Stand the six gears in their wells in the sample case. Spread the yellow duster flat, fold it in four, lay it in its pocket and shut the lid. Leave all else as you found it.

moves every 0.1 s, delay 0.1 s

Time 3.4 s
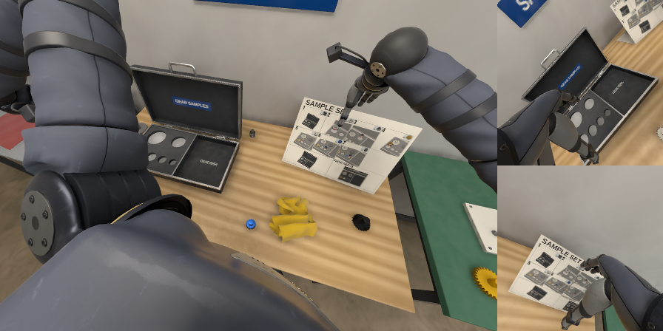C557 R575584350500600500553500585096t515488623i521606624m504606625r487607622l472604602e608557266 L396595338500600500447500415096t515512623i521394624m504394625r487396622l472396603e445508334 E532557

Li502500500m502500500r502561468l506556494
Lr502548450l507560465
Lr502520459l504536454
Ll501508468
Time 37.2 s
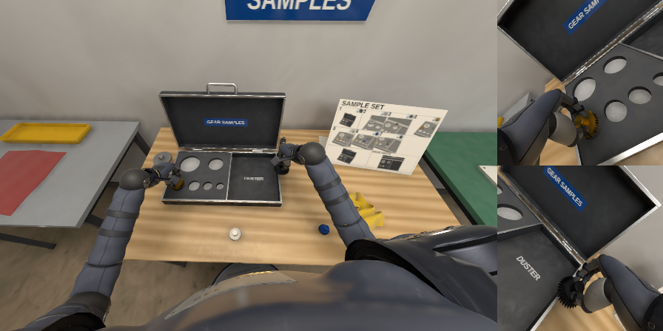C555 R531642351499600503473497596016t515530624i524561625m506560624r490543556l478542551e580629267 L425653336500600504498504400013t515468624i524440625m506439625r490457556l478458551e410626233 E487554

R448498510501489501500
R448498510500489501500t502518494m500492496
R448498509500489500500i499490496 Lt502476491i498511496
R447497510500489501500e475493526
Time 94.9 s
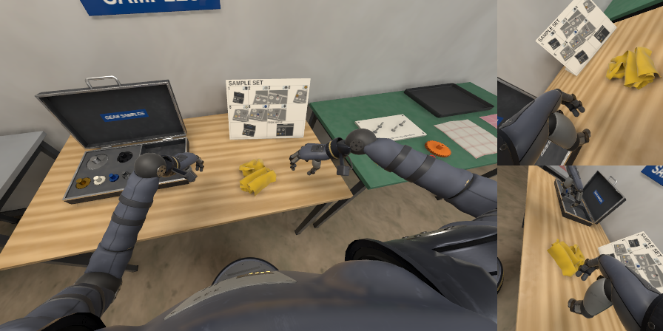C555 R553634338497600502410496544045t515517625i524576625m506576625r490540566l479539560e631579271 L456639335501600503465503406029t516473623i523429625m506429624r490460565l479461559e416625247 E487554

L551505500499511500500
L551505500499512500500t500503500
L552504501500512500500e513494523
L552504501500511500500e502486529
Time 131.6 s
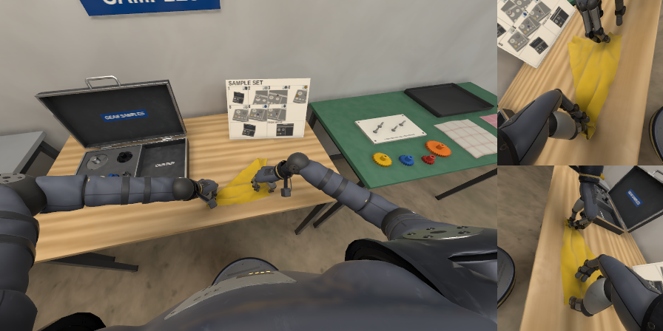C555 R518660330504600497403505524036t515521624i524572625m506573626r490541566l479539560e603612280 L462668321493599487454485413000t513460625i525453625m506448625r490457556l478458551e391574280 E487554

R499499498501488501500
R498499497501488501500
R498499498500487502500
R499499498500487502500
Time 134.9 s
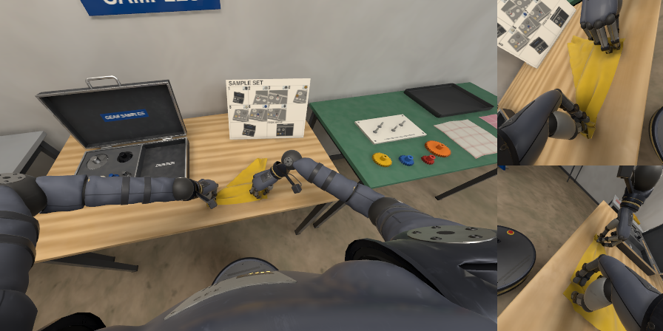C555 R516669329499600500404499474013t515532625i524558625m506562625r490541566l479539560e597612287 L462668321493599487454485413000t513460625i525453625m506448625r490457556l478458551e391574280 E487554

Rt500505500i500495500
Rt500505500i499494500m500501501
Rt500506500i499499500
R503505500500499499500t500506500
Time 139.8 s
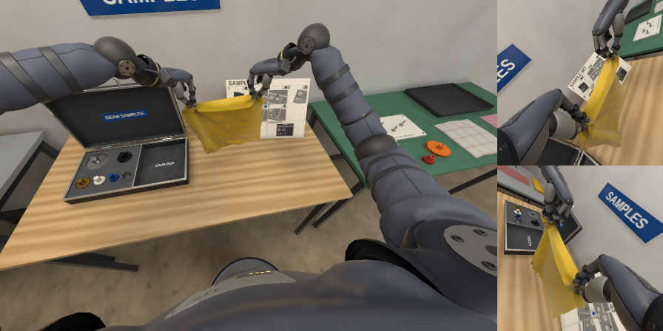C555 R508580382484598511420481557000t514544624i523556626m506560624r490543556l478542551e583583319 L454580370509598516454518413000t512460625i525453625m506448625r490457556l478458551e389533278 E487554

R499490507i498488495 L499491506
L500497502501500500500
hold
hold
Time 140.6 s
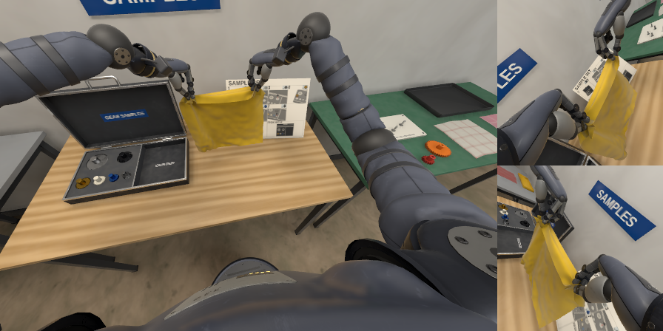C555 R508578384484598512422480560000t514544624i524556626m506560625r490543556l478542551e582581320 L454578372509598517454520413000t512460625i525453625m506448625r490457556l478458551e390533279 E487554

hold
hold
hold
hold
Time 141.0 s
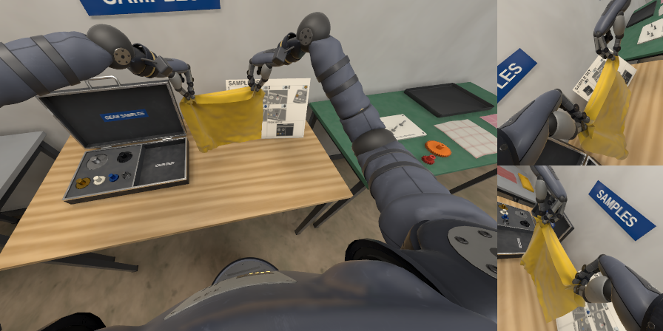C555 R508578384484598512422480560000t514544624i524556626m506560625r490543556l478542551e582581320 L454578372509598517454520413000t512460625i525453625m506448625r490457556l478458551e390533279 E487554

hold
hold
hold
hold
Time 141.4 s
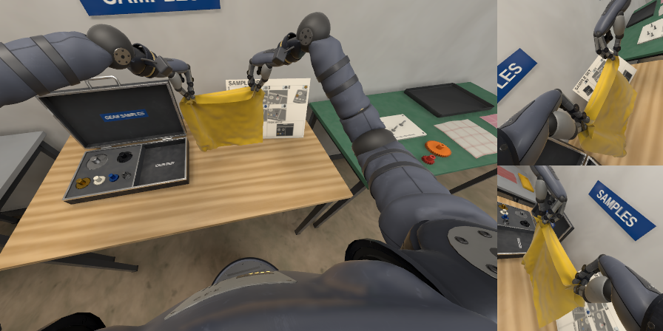C555 R508578384484598512422480560000t514544624i524556626m506560625r490543556l478542551e582581320 L454578372509598517454520413000t512460625i525453625m506448625r490457556l478458551e390533279 E487554

hold
hold
hold
hold
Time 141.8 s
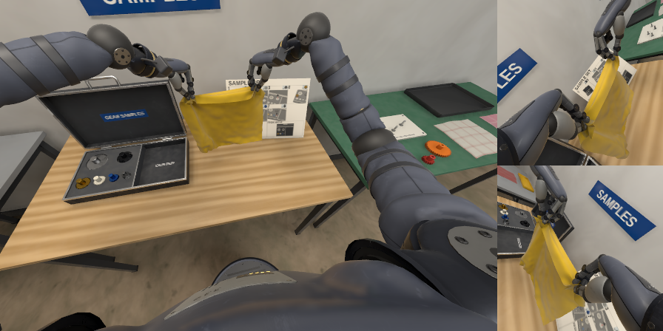C555 R508578384484598512422480560000t514544624i524556626m506560625r490543556l478542551e582581320 L454578372509598517454520413000t512460625i525453625m506448625r490457556l478458551e390533279 E487554

hold
hold
hold
hold
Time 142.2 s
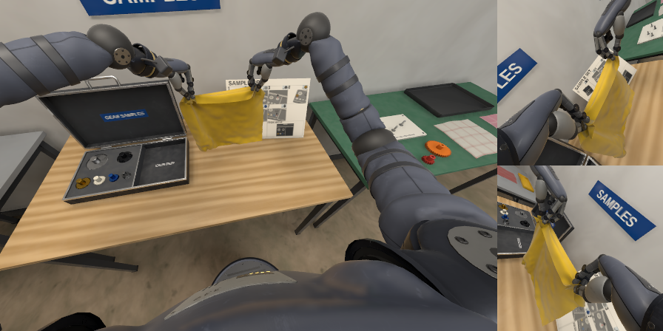C555 R508578384484598512422480560000t514544624i524556626m506560625r490543556l478542551e582581320 L454578372509598517454520413000t512460625i525453625m506448625r490457556l478458551e390533279 E487554

hold
hold
hold
hold
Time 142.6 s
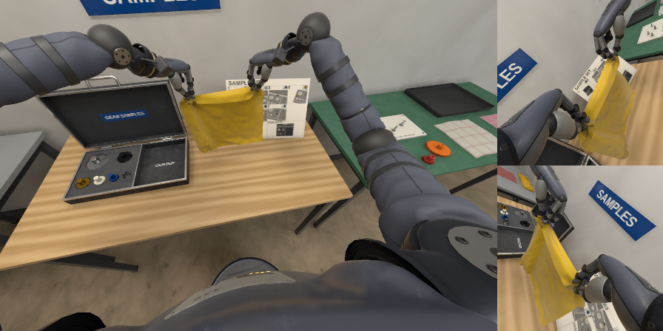C555 R508578384484598512422480560000t514544624i524556626m506560625r490543556l478542551e582581320 L454578372509598517454520413000t512460625i525453625m506448625r490457556l478458551e390533279 E487554

hold
hold
hold
hold
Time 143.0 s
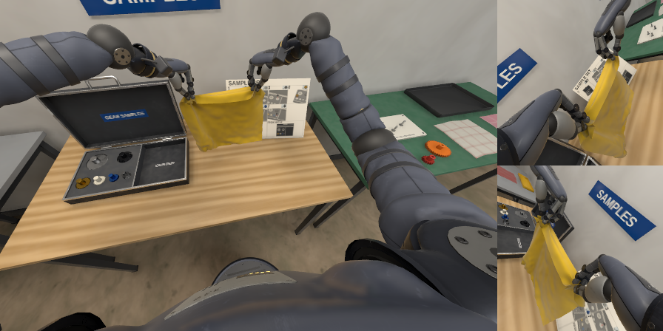C555 R508578384484598512422480560000t514544624i524556626m506560625r490543556l478542551e582581320 L454578372509598517454520413000t512460625i525453625m506448625r490457556l478458551e390533279 E487554

hold
hold
hold
R501511496 L500512496
R502525492 L501525492
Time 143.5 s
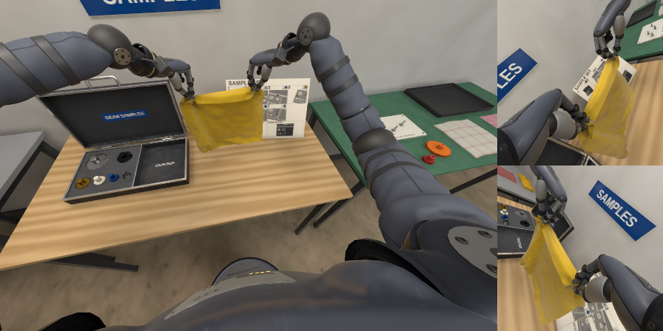C555 R508578384484598512422480560000t514544624i524556626m506560625r490543556l478542551e582581320 L454578372509598517454520413000t512460625i525453625m506448625r490457556l478458551e390533279 E487554

R503538486 L503537486e493510496
R504545481 L504544481e493511496
R506547475499500499500 L505547475499500500500e492514495
R507545470 L506545470499500501500
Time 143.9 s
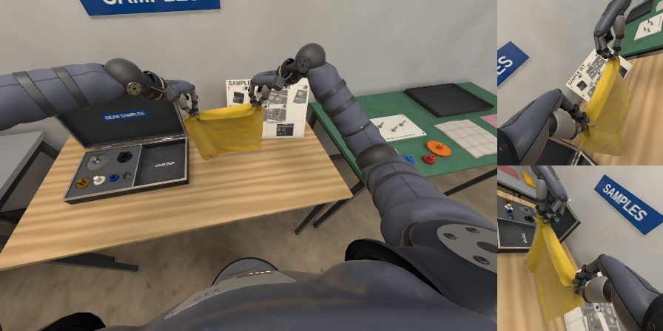C555 R509593378484598512422480560000t514544624i524556626m506560625r490543556l478542551e588591313 L455593366509598517454520413000t512460625i525453625m506448625r490457556l478458551e387537277 E487554

R507543467499500498500 L507543466499500501500
R507541464 L508541464498500501500
R507540463498500498500 L507540463498500501500
R508539463 L507540463498500501500
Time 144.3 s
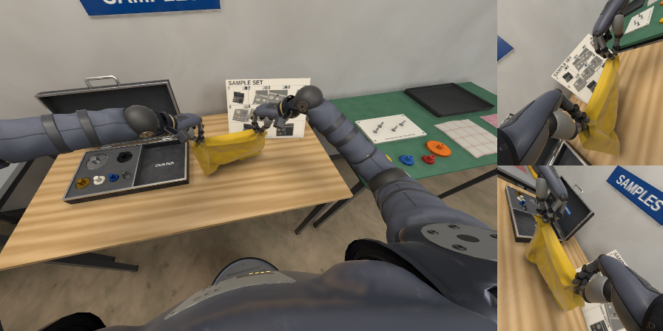C555 R513615362487599511422483560000t515544624i524556626m506560625r490543556l478542551e599602298 L459614350508599515454517413000t512460625i525453624m506448625r490457556l478458551e382550273 E487554

R508539463499500499500 L508540463498500501500
R508540462499500498500 L508539463498500501500e496528492
R508540462498500498500 L508539462498500501500e498528492
R507539463498500498500 L507539463498500501500e497531489
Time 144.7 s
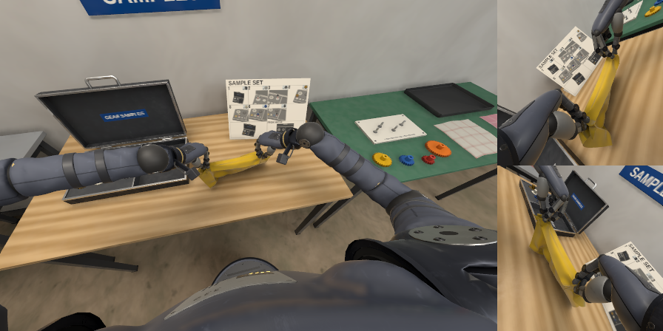C555 R516632345489599509421486560000t515544624i524556626m506560625r490543556l478542551e608606283 L462632333507599512454514412000t512460625i525454624m506448625r490457556l478458551e380563270 E487554

R507539463498500498500 L507539463498500501500e500531490
R508538463498500498500 L508538463498500502500
R508535464498500498500 L508535463497500502500
R507532465498500497500 L508532464496500502500
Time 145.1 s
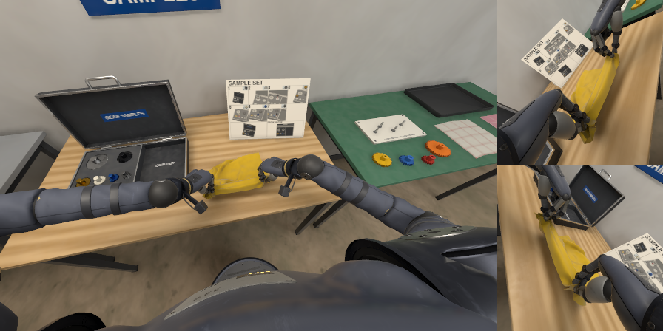C555 R520647331491599506421489561000t515544624i524556626m506560625r490543556l478542551e612608273 L465647319505599510454511412000t512460625i525454624m506448625r490457556l478458551e380574266 E487554

R506527466497500496500 L507528466496500502500
R506524467496500495500 L507525467495500503500e505517497
R506522468496500495500 L507522468495500503500e507514500
R506520469496500495500 L507520470495500503500
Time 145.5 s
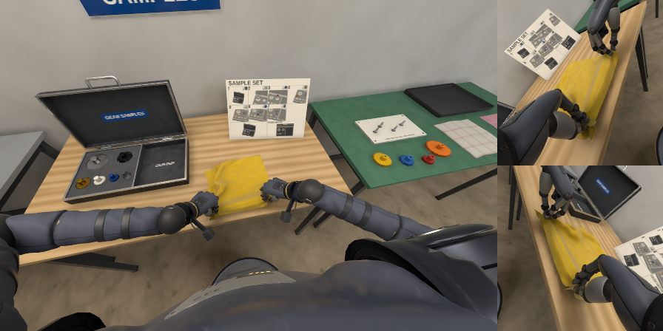C555 R523661314498600501421497561000t515544624i524556626m506560625r490543556l478542551e615609261 L469661302501600502453503412000t512460625i525454624m506448625r490457556l478458551e383585263 E487554

R506517473497500495500 L506517474495500503500
R504513479498501496500 L504513479496500502500
R502508489498500498500 L502507488
hold
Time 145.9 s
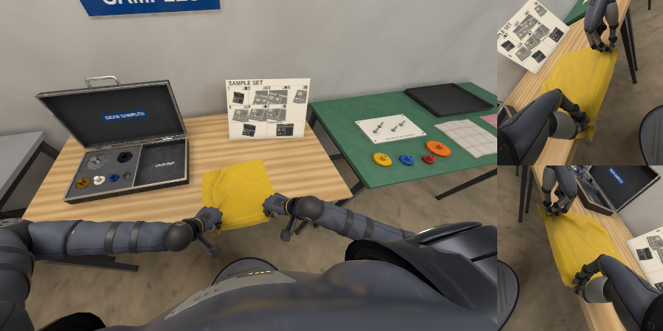C555 R525668303504600498421504561000t515544624i524556626m506560625r490543556l478542551e615610256 L471668291498600496453496412000t512460625i525454624m506447626r490457556l478458551e385590262 E487554

L500501500
hold
hold
hold
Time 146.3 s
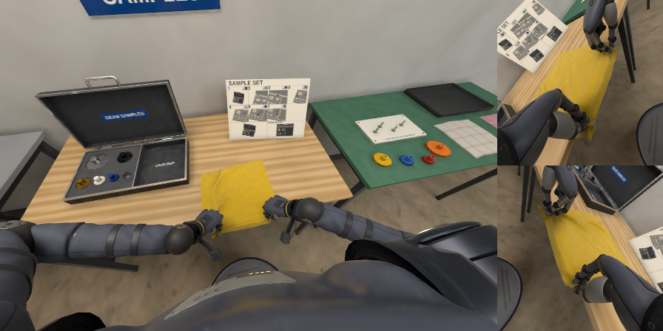C555 R525668303504600497421505561000t515544624i524556626m506560625r490543556l478542551e615610256 L471668291498600496453496412000t512460625i525454624m506447626r490457556l478458551e385590262 E487554

Rt503518492i498490496m500494497 Lt505479491i496507497m500509495
Rt501503498i499500499m500501499r500498503l501498502 Lt504494497i499495501m500498498r500502504l501501503
Rt501483500i500513500m500510500r500498507l501498506 Lt503513500i500480502m500484500r500504505l501502507
Rt501477501i499514500m500513501r500498506l501498507 Lt503521500i501475501m499483500r500502508l500501505
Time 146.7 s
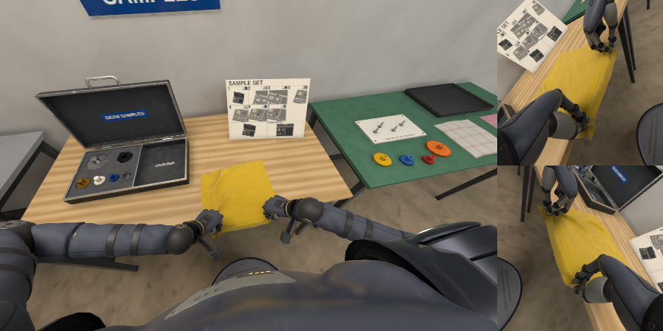C555 R525668303504600497421505561001t514544624i524557625m506562624r490542558l479541552e615610256 L471668291498600496453496412000t513459624i524450625m507445625r490458558l479459553e385590262 E487554

Rt500476501i500516500m500512501 Lt501523500i501478499m500482500r500501506l500501502
Rt499487500m500506501r500500502l500499502 Lt500512500i499488499m500491500r500499503l500500502
Ri500504500m500502500r500500502l500500502 Li498496499r500500502
Rt500499500r500500502 Li499499500
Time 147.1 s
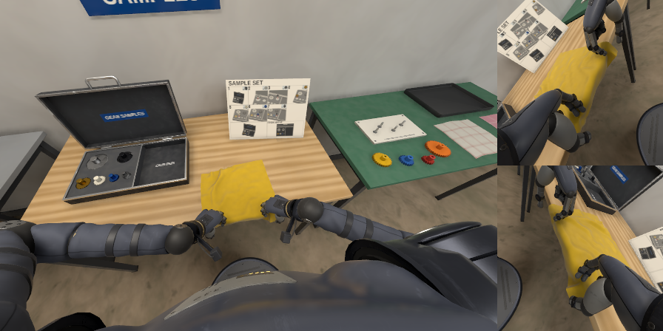C555 R525668303504600497421505561040t515520625i524574625m506574625r490541563l479539558e615610256 L471668291498600496454495412040t515481624i524426625m506426625r490460565l478461558e385590262 E487554

Rr500500502 Ll500500501
hold
hold
Ll501501501
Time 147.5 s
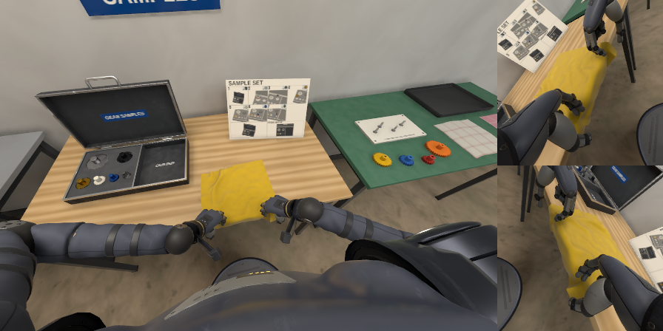C555 R525668303504600497421505561040t515519625i523574626m506574625r490541565l479539560e615610256 L471668291498600496454496412041t515481624i524425625m506426625r490460566l478460559e385590262 E487554

hold
hold
R502495500 L499495500
R505484500 L496484499
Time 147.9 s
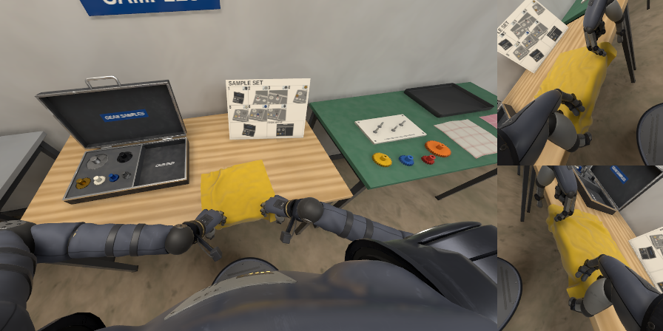C555 R525668303504600497421505561040t515519625i523574626m506574625r490541566l479539560e615610256 L471668291498600496454496412041t515481624i524425625m506426625r490460566l479461560e385590262 E487554

R505472501 L494471499e491481502
R504459501500501500500 L495459500
R503454508499503499500 L494455506498499502500
R504459522496506498500 L488459519495496504500
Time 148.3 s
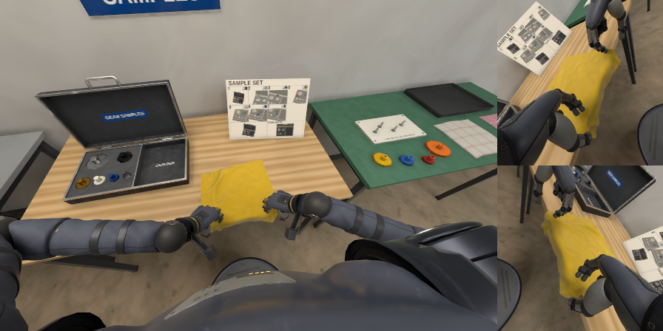C555 R527654304504600497422505562040t515519625i523574626m506575625r490541566l479539560e619604261 L469653291498600496454495411041t515481624i524425625m506426625r490460566l479461560e380580263 E487554

R505470537493510498500 L482470532492493506500
R507484549491513497500 L477484542490491508500e504469520
R508493554492515497500 L473493546490490508500e506474518
R509497554495516498500 L471497547493490505500e503482510
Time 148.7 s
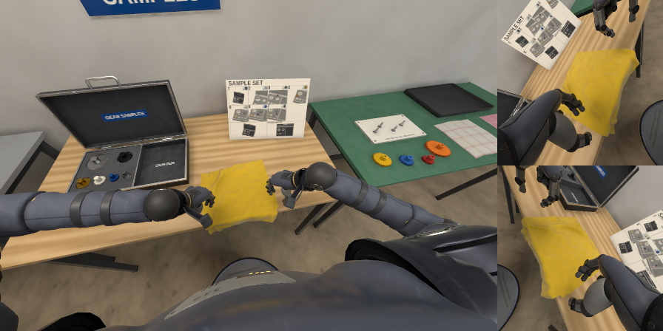C555 R530643318506599487431513571040t515519625i523574626m506575625r490541566l479539560e615605272 L462643303490598485463483409041t515481624i524425625m506426625r490460566l479461560e381570269 E487554

R509499553499516498500 L471499545498490502500e500490503
R508502551503515499500 L470501544504490499500e497496497
R508504550506515500500 L470504542508490497500
R509506549509515500500 L471506540510490495500
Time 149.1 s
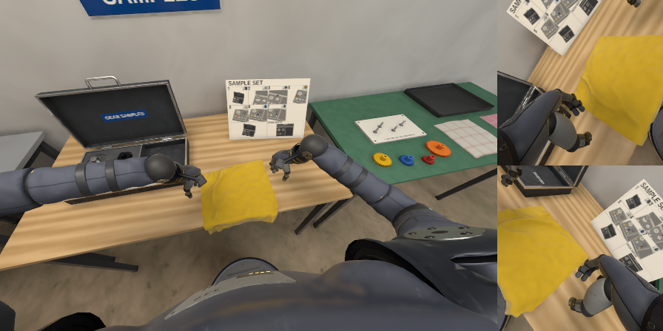C555 R534643344504599483452517586040t515519625i523574626m506575625r490541566l479539560e605609283 L447643325491598481480479404041t515481624i524425625m506426625r490460566l479461560e380565270 E487554

R508506543509513500500 L475506535511491495500
R506505532508510500500 L480505527509493496500
R504503520506506500500 L488503516506496497500
R502501508 L495501507
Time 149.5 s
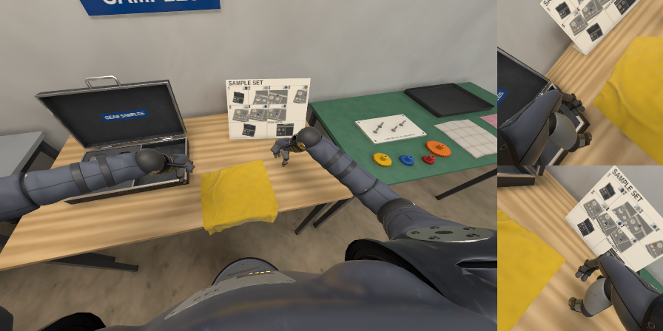C555 R536645360502600493467508594040t515519625i523574626m506575625r490541566l479539560e601610285 L438645338499600492490492401041t515481624i524425625m506426625r490460566l479461560e379568267 E487554

hold
hold
hold
hold
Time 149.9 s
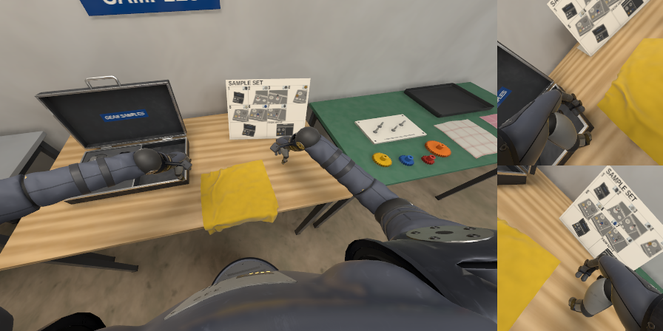C555 R537645362502600495469505595040t515519625i523574626m506575625r490541566l479539560e600611286 L437645340500600495491495401041t515481624i524425625m506426625r490460566l479461560e378568266 E487554

R497503488498499499500
R494507475496498498500
R491510463495496498500
R489513454493495497500
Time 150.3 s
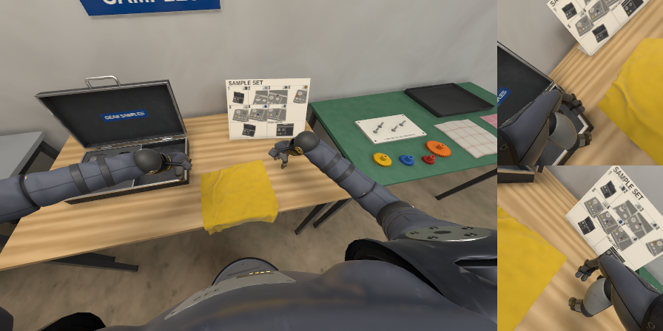C555 R535647355503600491467509594040t515519625i523574626m506575625r490541566l479539560e601611284 L437645340500600495491495401041t515481624i524425625m506426625r490460566l479461560e379568266 E487554

R487514450492495497500
R487514449492494497500
R487516451492494497500
R489518456493495497500
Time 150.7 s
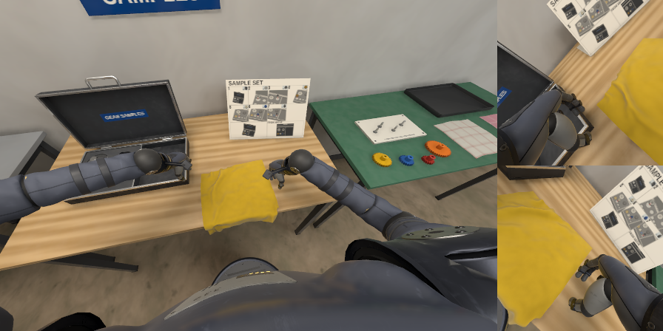C555 R530653332509598481460521589040t515519625i523574626m506575625r490541566l479539560e602614277 L437645340500600495491495401041t515481624i524425625m506426625r490460566l479461560e379568266 E487554

R493522470495497498500
R497526485
R499525492 L500500500
R501520491499500500500
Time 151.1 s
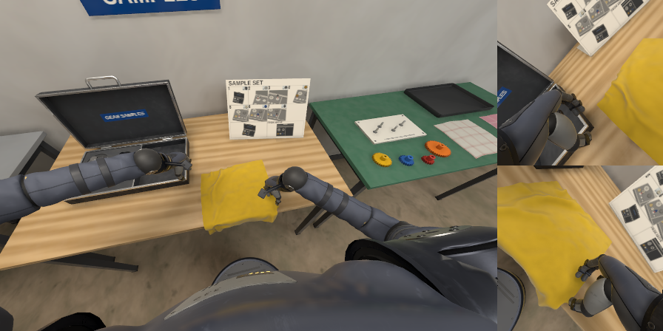C555 R528664321513596476457527586040t515519625i523574626m506575625r490541566l479539560e602617272 L437645340500600495491495401041t515481624i524425625m506426625r490460566l479461560e379568266 E487554

R504511483
R507501476
R507494476
R505484484
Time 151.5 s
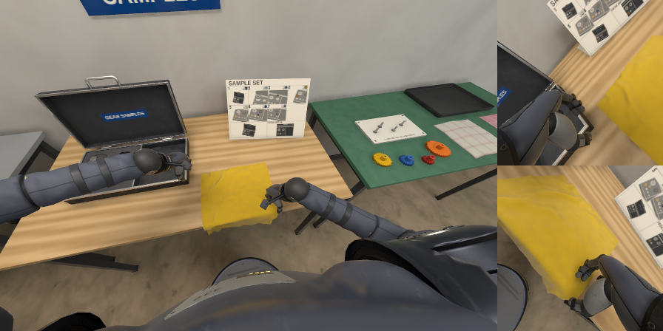C555 R530667313512596475457528586040t515519625i523574625m506575625r490541566l479539560e605617266 L437645340500600495491495401041t515481624i524425625m506426625r490460566l479461560e379568266 E487554

R502471501501499500500
R499464518502499501500
R496475536503499502500
R495490549503498502500
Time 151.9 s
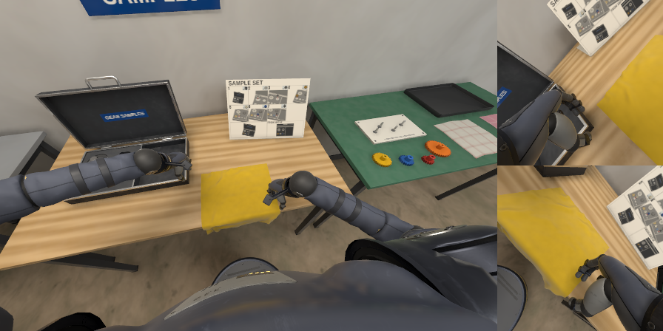C555 R530654319511597479456524586040t515519625i523574626m506575625r490541566l479539560e606614271 L437645340500600495491495401041t515481624i524425625m506426625r490460566l479461560e379568266 E487554

R495497554504498502500
R494498555505499503500
R494499553505499503500
R495498549505498503500
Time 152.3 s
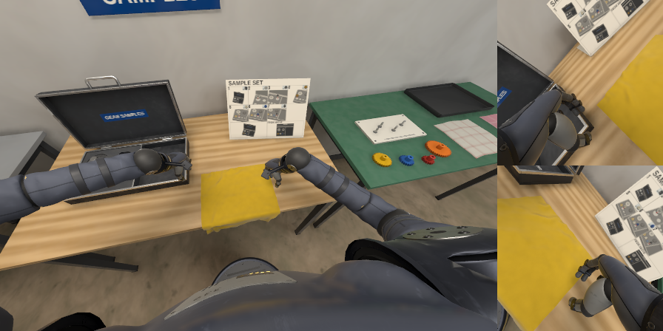C555 R527653343508598485453517587040t515519625i523574626m506575625r490541566l479539560e598614282 L437645340500600495491495401041t515481624i524425625m506426625r490460566l479461560e378568266 E487554

R497499539505499502500
R498499528504500501500
R499499514
R499500504
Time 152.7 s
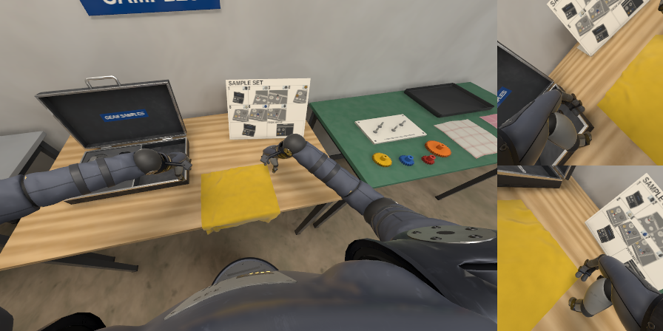C555 R526653355506599489452513587040t515519625i523574626m506575625r490541566l479539560e594614287 L437645340500600495491495401041t515481624i524425625m506426625r490460566l479461560e379568266 E487554

hold
hold
hold
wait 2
R498502502 L509507502499500500500
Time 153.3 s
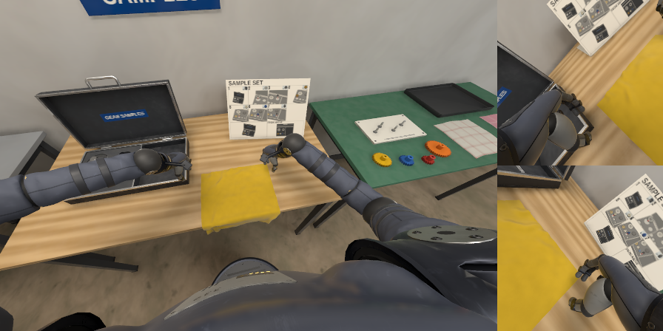C555 R525653356506599490452512587040t515519625i523574626m506575625r490541566l479539560e594614287 L437645340500600495491495401041t515481624i524425625m506426625r490460566l479461560e379568266 E487554

R496505504 L519515504498500500500e514507517
R495509506 L528523506497500501500
R494513508 L532528508496500501500
R495519506 L526531506496500500500
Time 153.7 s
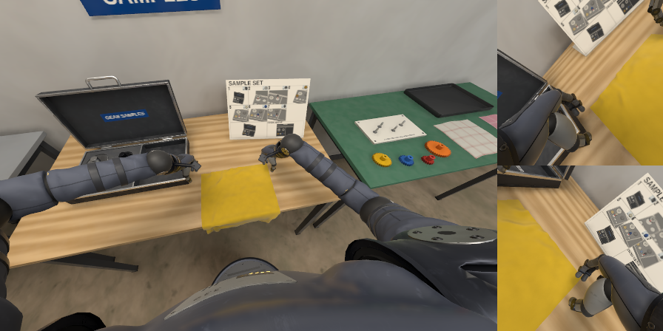C555 R524656358506599489452512587040t515519625i523574626m506575625r490541566l479539560e591615289 L446653342499600491491491401041t515481624i524425625m506426625r490460566l479461560e387574275 E487554

R497523503 L515529503
R498524500 L506527500
R499521501 L501523501e508511503
R499514510 L497515510
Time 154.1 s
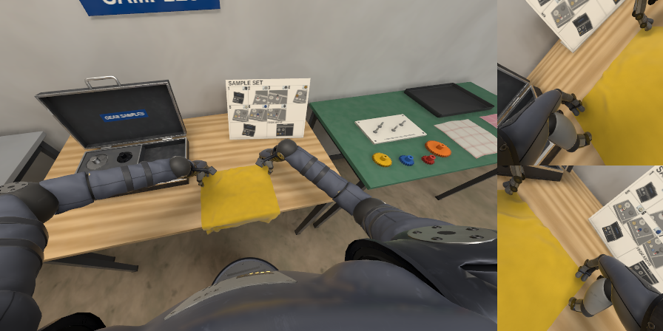C555 R522665359506599489452512587040t515519625i523574626m506575625r490541566l479539560e589617287 L451664343499599488491488401041t515481624i524425625m506426625r490460566l479461560e392580278 E487554

R497507519 L495506520
R496503525 L494502525
R496502527 L493501526
R496502527i501503501 L492501527
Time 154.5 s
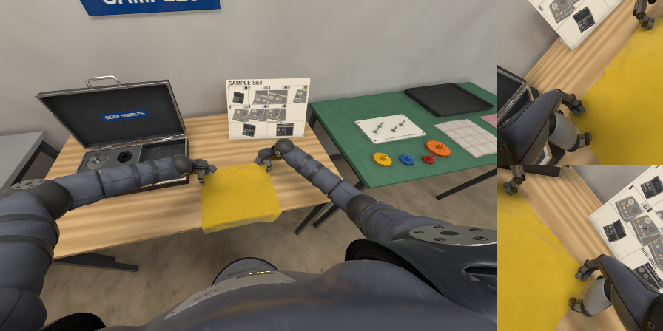C555 R521668368506599490452512587039t515519625i523572625m506574625r490541566l479539560e582616294 L449668352499599488491488401040t515481624i524426625m506426625r490460566l479461560e397581283 E487554

R496502527 L492501528
R496502527i501504501 L493501527m500499501e516497513
R496501526i500505500 L494500526
R497495522 L494493522m500498501
